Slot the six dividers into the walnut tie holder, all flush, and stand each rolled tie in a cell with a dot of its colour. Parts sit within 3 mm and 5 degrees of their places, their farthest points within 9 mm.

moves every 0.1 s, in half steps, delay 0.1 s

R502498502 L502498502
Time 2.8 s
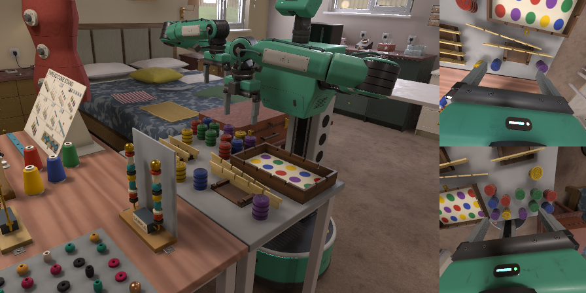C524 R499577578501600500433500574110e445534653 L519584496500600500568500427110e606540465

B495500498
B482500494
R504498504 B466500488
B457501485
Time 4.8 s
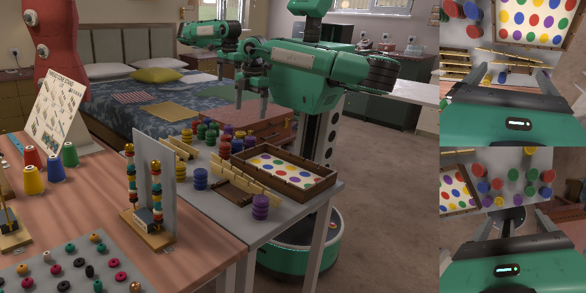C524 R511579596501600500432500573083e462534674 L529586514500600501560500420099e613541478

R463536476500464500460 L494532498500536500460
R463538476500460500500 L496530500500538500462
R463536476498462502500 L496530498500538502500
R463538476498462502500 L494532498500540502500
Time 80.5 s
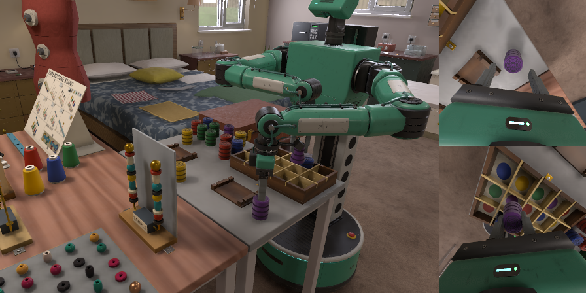C524 R574617508501600500401501513035e511562576 L536625453500600500488500401073e629565457

R502536502 L504540500
R502554502 L502552500
R500560500 L500550502500500500482
R500554502 L500534504
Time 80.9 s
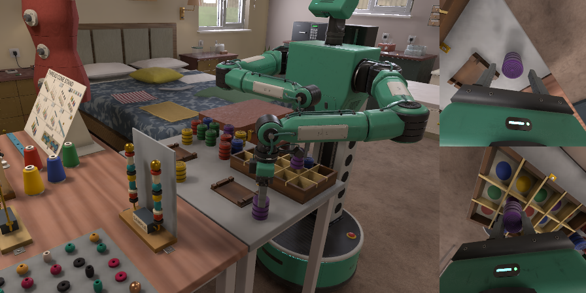C524 R575623508501600500401501513035e512566576 L536632452500600501488500401073e629568457

R500540504 L502516502
R502524504
R500512502
hold
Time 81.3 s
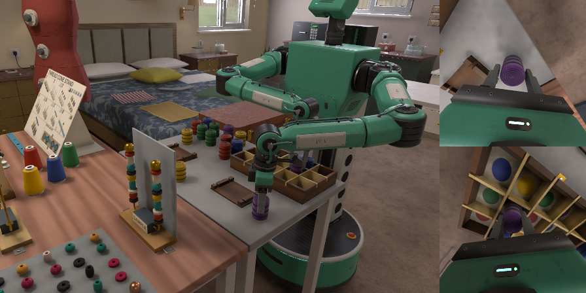C524 R575633508501600500401501513035e512571577 L536638453500600501488501401055e629571458

hold
R500498504500500500528 L500498504500500500483
hold
L500498502498500500497
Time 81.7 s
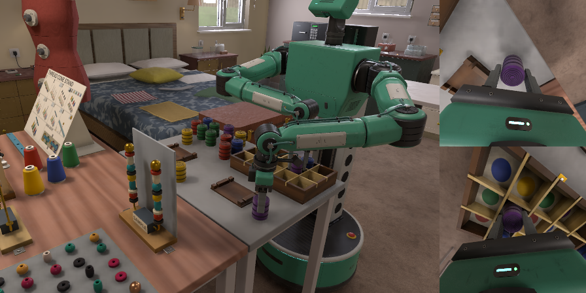C524 R575634508501600500401501513051e512572577 L536638453500600501488501401040e629571458

hold
hold
hold
R500468504 L500472508500500500497
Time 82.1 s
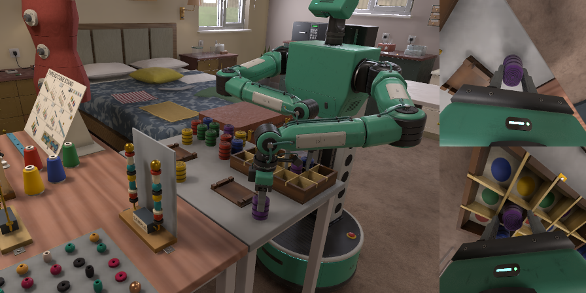C524 R575634508501600500401501513063e512572577 L536638452500600500488500401038e629571458

R496442510500500500510e490464504 L503444516500500500496
R478442541 L503420534
R459464576 L506414554500500500503e498462498
R446484598 L505418574e496460498
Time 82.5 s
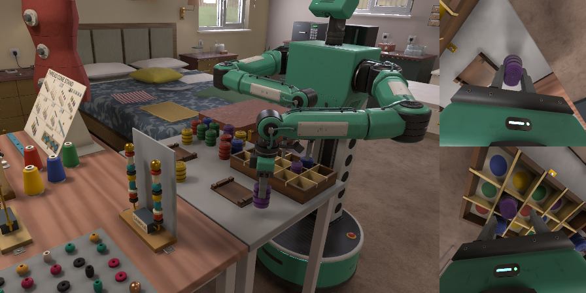C524 R572625513501600500401501513073e509566579 L537626457499600500488500401034e629567457

R442496605 L506432588
R442504605 L508462598500500498497
R442500603 L509478606
R444504604e446498602 L511496614
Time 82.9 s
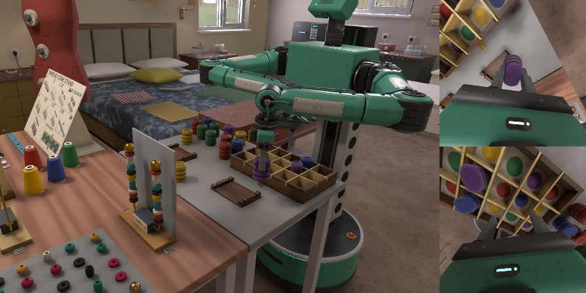C524 R559624534501600500401501513073e494566597 L537614476500600500488500401034e629560457

R444504604 L511498614
R442504605 L511498612
R442504603 L511500610
R442504603 L511510608
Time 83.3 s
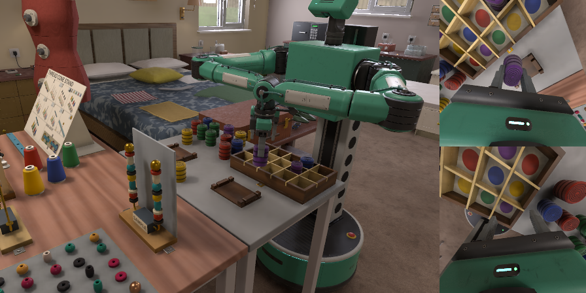C524 R547625556501600500401501513073e483566620 L539614499500600499488499401034e624560459

R444504602 L508522600e455510520
R446502600 L507526578502500500500
R448502596500500500500 L506524556
R459502580 L505516528
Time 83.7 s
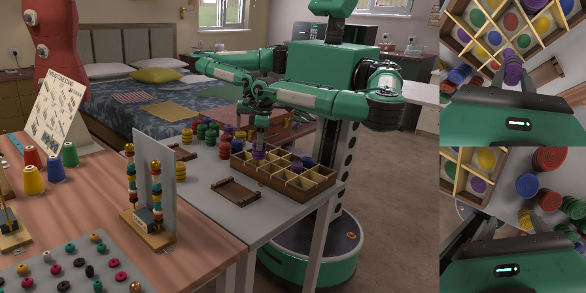C524 R534625577501600500401501513073e479565648 L540619518500600500488500401034e615562462

R470500557
R485498529502500500500
L502498498
hold
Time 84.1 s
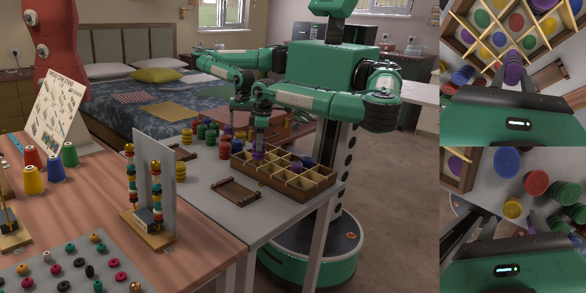C524 R529626587501600500401501513073e480565666 L541620520500600500488500401034e614564463

R502500500
hold
R502502500 L502502502500500500497
R502518498 L504518500500500500496
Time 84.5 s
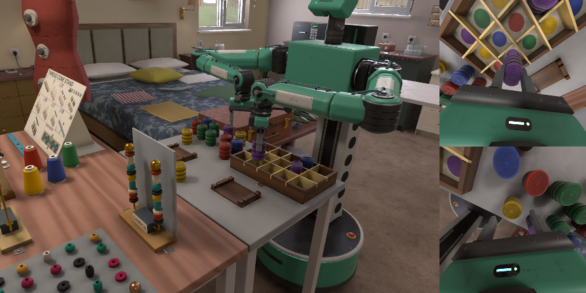C524 R528626587501600500401501513073e480565666 L540620520500600500488500401033e614564463

R502538496e500516492 L504538500
R502550498e500518494 L502550500500500500503
R502550500500500500482e502524496 L502550500
R502534500 L502536500
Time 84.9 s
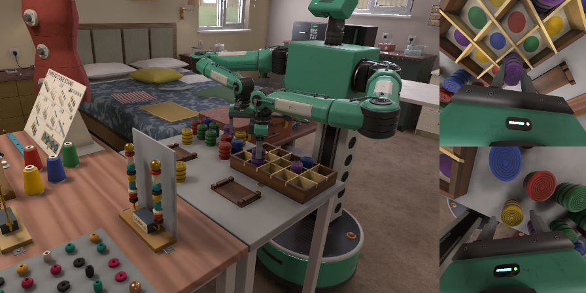C524 R528634587501600500401501513073e480568665 L541629520500600500488500401034e614568463

R502516500 L502522500
R502504500 L502508502
hold
hold
